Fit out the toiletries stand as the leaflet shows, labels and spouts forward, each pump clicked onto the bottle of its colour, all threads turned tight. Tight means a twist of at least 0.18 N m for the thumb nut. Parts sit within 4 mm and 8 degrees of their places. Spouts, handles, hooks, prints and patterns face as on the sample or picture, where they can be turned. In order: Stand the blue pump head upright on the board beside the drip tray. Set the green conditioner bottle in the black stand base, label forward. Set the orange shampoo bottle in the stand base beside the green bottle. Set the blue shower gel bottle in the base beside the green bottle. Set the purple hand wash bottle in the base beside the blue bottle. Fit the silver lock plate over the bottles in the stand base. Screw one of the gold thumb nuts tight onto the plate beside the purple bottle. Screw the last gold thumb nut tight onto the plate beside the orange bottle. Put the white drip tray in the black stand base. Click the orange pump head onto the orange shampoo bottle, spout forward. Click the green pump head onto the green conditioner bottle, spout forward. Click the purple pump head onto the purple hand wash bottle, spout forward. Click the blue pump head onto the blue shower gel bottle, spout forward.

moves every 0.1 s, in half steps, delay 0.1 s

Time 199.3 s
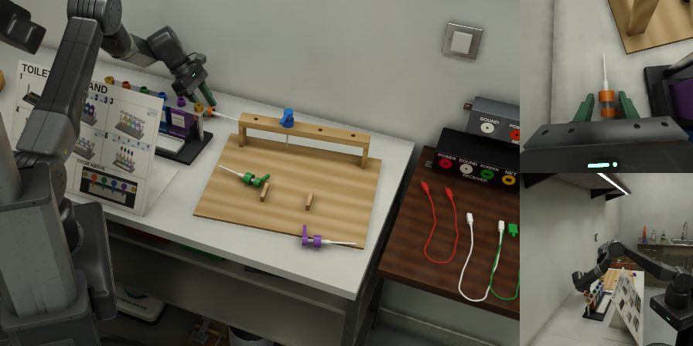C543 R467808652551583476458500409045e408699604

R498504497
R499500498
R499498498500500500496
R499498498500500500497
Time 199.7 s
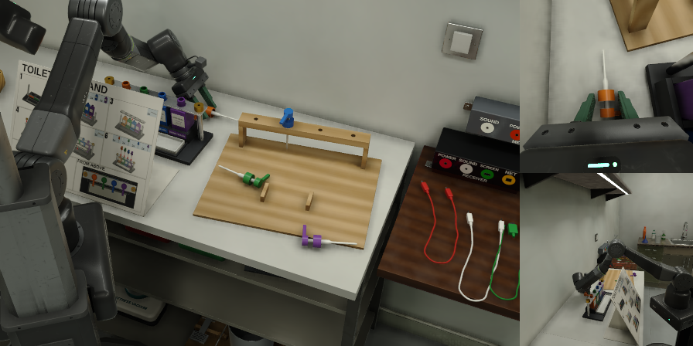C543 R467809652550583477458500409041e408700604

hold
R499498498500500500497
hold
R498498497500500500497
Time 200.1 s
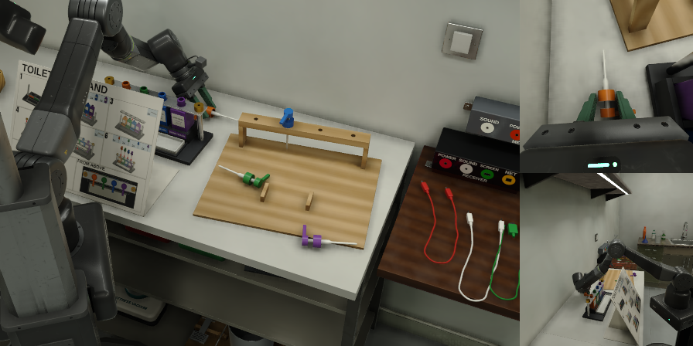C543 R467809653550583477458500409036e408700604

hold
R499496498500500500497
hold
R501498497499502498497
